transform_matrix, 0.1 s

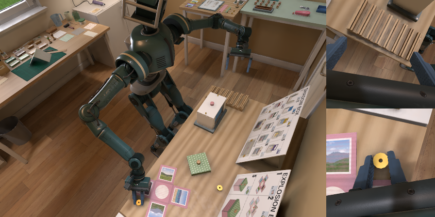R 391 -671 17, 30 -55 -78, -88 -48 0, 24. L 466 228 180, 16 -54 -82, -96 -28 -1, 110. Base. Camera 729 -748 1011, -44 46 -77, 81 58 -12
right matrix: 0.378 -0.877 0.297 0.391 -0.685 -0.480 -0.548 -0.671 0.623 0.003 -0.782 0.017; gripper: 0.024
left matrix: 0.222 -0.961 0.164 0.466 -0.792 -0.276 -0.544 0.228 0.568 -0.009 -0.823 0.180; gripper: 0.110
base: 0.000 0.000 0.000

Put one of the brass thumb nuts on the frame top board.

right matrix: 0.378 -0.877 0.297 0.391 -0.685 -0.481 -0.547 -0.671 0.622 0.004 -0.783 0.036; gripper: 0.000
